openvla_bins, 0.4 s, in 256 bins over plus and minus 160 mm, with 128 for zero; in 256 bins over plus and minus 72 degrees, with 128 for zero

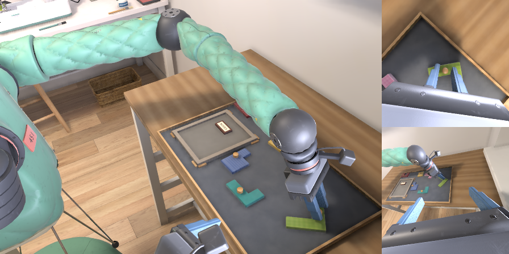R 71 178 501, 67 -1 74, 66 47 -59, 110. L 282 179 783, 40 82 40, -56 57 -61, 28. Camera 1460, -9 -77 -63

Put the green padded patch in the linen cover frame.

128 128 128 128 128 128 255 128 129 129 127 129 129 0
